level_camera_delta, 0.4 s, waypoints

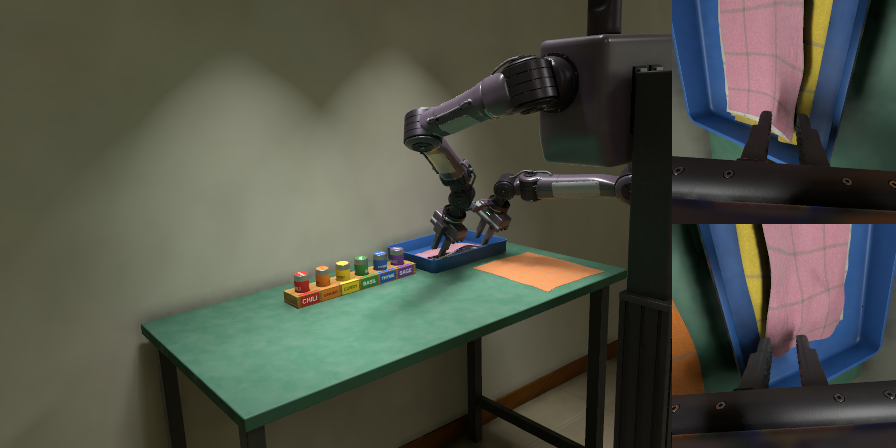R 442 532 1935, -28 87 42, -48 -50 72, 24. L 284 532 1831, -28 87 42, 48 50 -72, 24. Base. Camera 1412, -1 23 97, 100 6 0

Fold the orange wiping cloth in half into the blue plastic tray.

R514465480495500497509 L515464481494500496509 B500500500
